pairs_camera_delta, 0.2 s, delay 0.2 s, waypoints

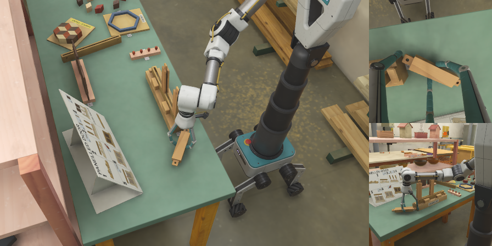R -8 84 1607, -8 62 78, -30 74 -61, 82, tips 0 -92 199, 23 10 202, -24 11 202. Base. Camera 1374, 6 -59 -80

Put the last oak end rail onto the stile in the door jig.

position x=+11 y=-16 z=-21 rotation rx=+0.6 ry=-4.5 rz=-1.3 grip=-15 index index_x=-12 index_y=-2 index_z=-3 middle middle_x=+12 middle_y=-2 middle_z=-2 | base forward=+0 left=-1 turn_left=+0.0
